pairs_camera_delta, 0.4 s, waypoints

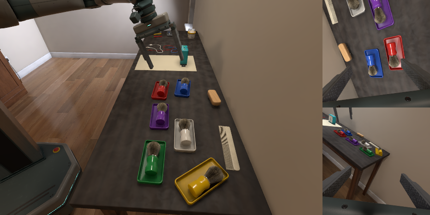R -454 192 156, 88 -1 47, 44 39 -81, 128. L 18 -192 658, 37 75 55, -90 15 41, 128. Camera 439, -1 -76 -65

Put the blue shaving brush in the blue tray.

R: position x=+0 y=+0 z=+0 rotation rx=+0.0 ry=+0.0 rz=+0.0 | L: position x=-18 y=-12 z=-12 rotation rx=+3.9 ry=-0.4 rz=-0.7 grip=+1
